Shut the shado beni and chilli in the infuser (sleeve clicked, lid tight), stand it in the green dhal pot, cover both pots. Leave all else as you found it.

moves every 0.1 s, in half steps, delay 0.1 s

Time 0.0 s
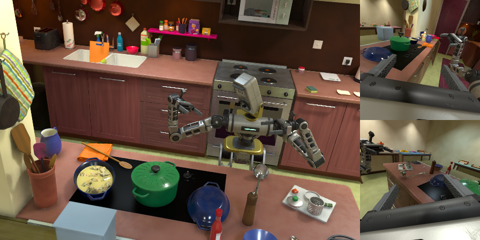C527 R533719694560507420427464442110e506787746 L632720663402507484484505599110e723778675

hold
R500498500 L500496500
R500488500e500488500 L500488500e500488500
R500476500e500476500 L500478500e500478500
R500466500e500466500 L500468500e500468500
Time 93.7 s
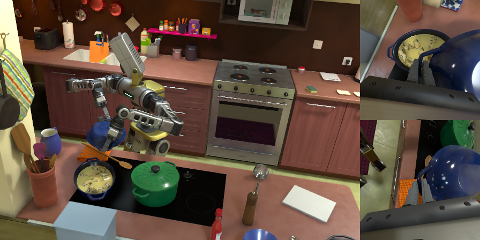C527 R408728678542579456516446417009e337709751 L417728595459587472491527596010e503708632

R481518436500494500500 L502516438500494500500
R477522420500492500500 L501518422500492500500
R475522410500492500500 L501518414500490500500
R473524408500492500500 L501520412498490502500
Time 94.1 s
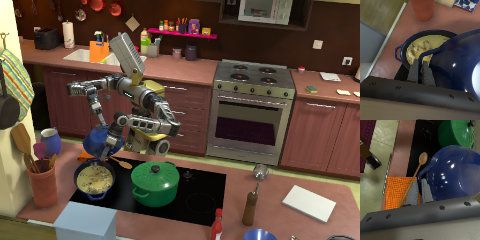C527 R404733663545579459520446418009e341711745 L417732581461587470487527595010e499709631

R473524406500492500500 L501520412498490502500
R475522406498492500500 L501518412498490500500
R475520412498492500500 L501518418498490500500
R477520420498494502500 L501518424498490500500
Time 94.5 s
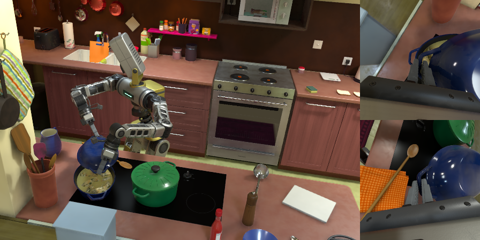C527 R398739642548579462525446420009e351713732 L417738561463587468481526595010e489710629

R481528432498494502500 L499526436498492500500
R486542446 L502540450498492500500
R492548466498498500500 L502548470
R496542486 L502540488
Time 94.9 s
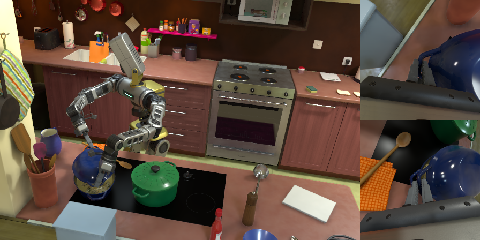C527 R394749628550579464529446421009e368714720 L417748548464587466476526593010e474711628

R500524500 L502524498
R500506502
hold
hold
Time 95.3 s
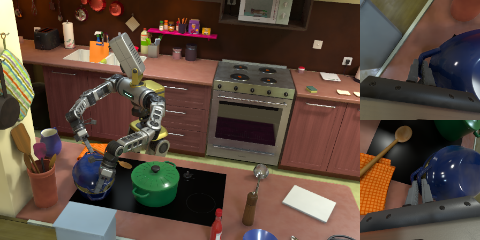C527 R394753628550579464529446421009e369716719 L417752548464587466476526593010e474713628

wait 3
R498492502 L500492502
L500492504498498498500
R500494502
L502494502
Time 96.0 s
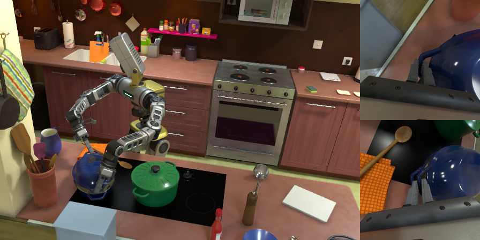C527 R394752628550579464529446421009e369716720 L417752548464587466476527593010e474713628

L502494500498498500500
R500498502 L502498502
R500510502 L500510502
R500520502 L500520502
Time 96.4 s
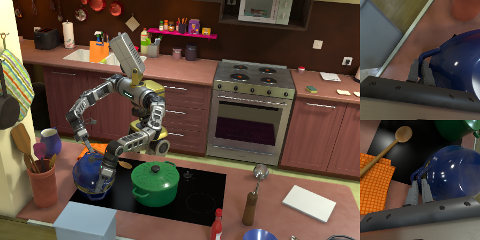C527 R394753628550579464529446421009e368716720 L417752548464587466476527593010e475713628

R500522502 L502522502
R500516502 L502516502
R500512500 L502512500
R500510500 L500510500
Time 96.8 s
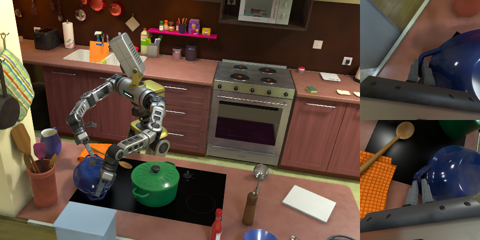C527 R394758628550579464529446421009e368719720 L417758548464587466476527593010e476716628

hold
R500498502 L500496502
hold
hold
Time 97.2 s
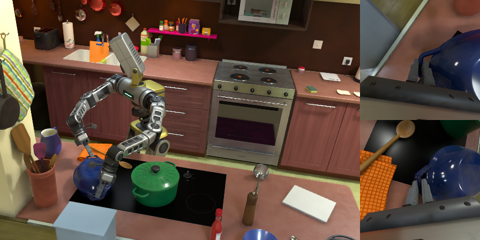C527 R394760628550579464529446421009e368720720 L417759548464587466476527593010e476716628

R500496502
hold
hold
hold
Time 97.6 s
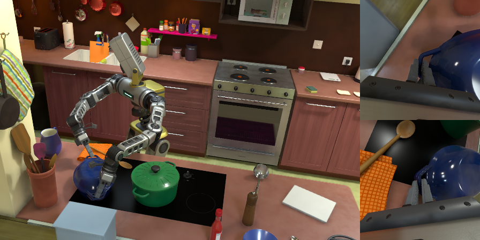C527 R394760628550579464529446421009e368720720 L417759548464587466476527593010e476716628

R500494502
hold
hold
hold
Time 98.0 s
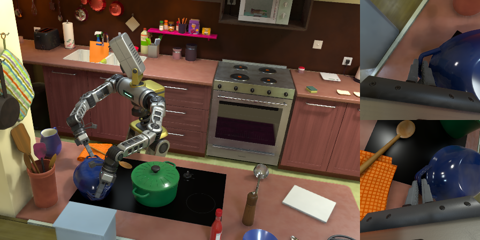C527 R394760628549579464529446421009e368720720 L417759548464587466476527593010e476716628

R500498502500500500510 L502498498498498500510
R500498502500500500506 L502498498498498500506
hold
R492496502 L502492502
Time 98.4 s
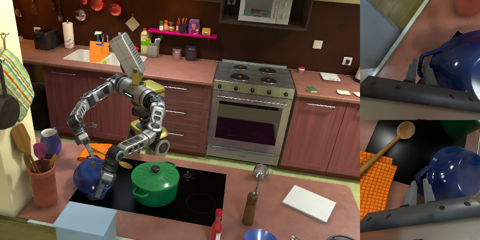C527 R394759629550579464529446421015e368720720 L417758548464586465475527593016e476716628

R486486506 L504478506
R484472512 L506466510
R486466518500500502515 L508462512500500498515
R496456528 L512454524
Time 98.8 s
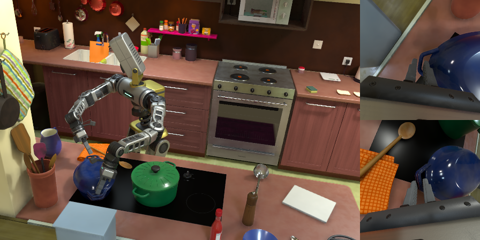C527 R391754631549579464529446421018e364718722 L419752550464586465475528593031e479714628

R508444542500500500526 L514444540502500500513
R516434552 L518438552
R518432554500500500506 L516436554500500500506
R516444544 L514448546
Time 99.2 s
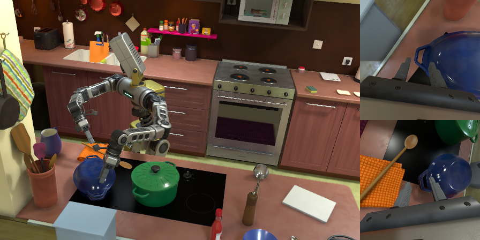C527 R393742640549579464529446421050e356715728 L422741558464587465475527593050e487712628

R512458532 L510462532
R506476518 L506480518
L502492506
hold
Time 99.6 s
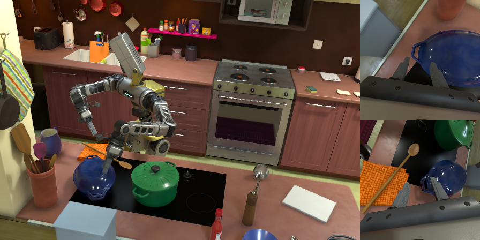C527 R395735646549579464529446421050e351712732 L424734565465587465475528593050e494710630

hold
hold
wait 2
R500502498 L500502498
hold
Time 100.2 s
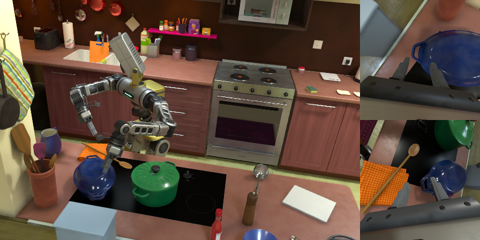C527 R395735645549579464529446421050e351712732 L424734564465587465475527593050e494710630

L500502500
hold
hold
hold
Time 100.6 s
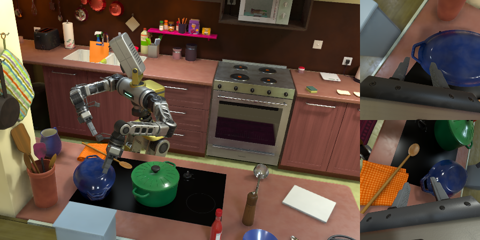C527 R395735645549579464529446421050e351712732 L423734564465587465475527593050e494710630

hold
hold
hold
hold
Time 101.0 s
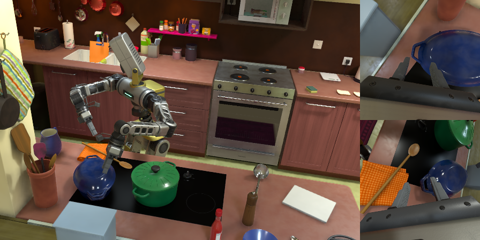C527 R395735645549579464529446421050e351712732 L424734564465587465475527593050e494710630

done
